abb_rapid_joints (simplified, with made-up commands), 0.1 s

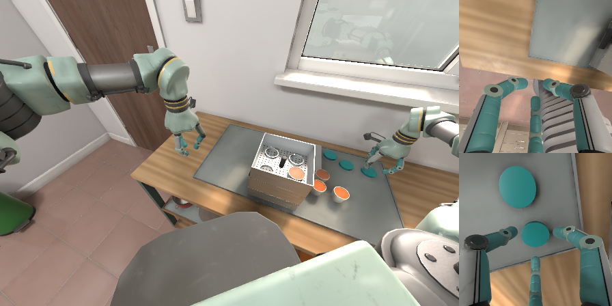R joints 74 84 -88 52 -110 93 -149, 325 -748 773, -1 0 -100, 0 -100 0, 67, tips 0 -42 146, 35 21 146, -36 21 147. L joints 107 12 -100 88 -105 102 -47, 497 3 933, 0 0 -100, 2 -100 0, 31, tips 0 23 146, 21 -12 147, -20 -12 146. Torso joints 262. Base. Camera 102 -26 1298, 66 -19 -73, -28 -96 0
T_ROB_R: MoveAbsJ [73.6,83.6,-88.0,52.5,-110.4,92.7,-149.5], v10, fine, tool0;
T_ROB_R: g_MoveTo 66.9;
T_ROB_R: Set_thumb [0.0,-41.7,146.1];
T_ROB_R: Set_index [35.5,20.8,146.3];
T_ROB_R: Set_middle [-35.9,20.8,146.5];
T_ROB_L: MoveAbsJ [107.2,11.9,-100.1,88.0,-104.6,102.0,-46.6], v10, fine, tool0;
T_ROB_L: g_MoveTo 30.5;
T_ROB_L: Set_thumb [0.0,23.1,146.4];
T_ROB_L: Set_index [20.6,-11.7,146.9];
T_ROB_L: Set_middle [-20.0,-11.5,146.4];
Set_torso [262.3];
Set_base [0.0,0.0,0.0];

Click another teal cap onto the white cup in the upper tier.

T_ROB_R: MoveAbsJ [69.6,82.9,-88.4,51.2,-105.7,87.6,-148.6], v200, fine, tool0;
T_ROB_R: g_MoveTo 67.6;
T_ROB_R: Set_thumb [0.0,-42.4,146.1];
T_ROB_R: Set_index [35.7,21.0,146.3];
T_ROB_R: Set_middle [-36.2,21.0,146.6];
T_ROB_L: g_MoveTo 30.8;
T_ROB_L: Set_thumb [0.0,22.6,146.0];
T_ROB_L: Set_index [20.5,-12.3,146.2];
T_ROB_L: Set_middle [-20.3,-11.5,146.1];
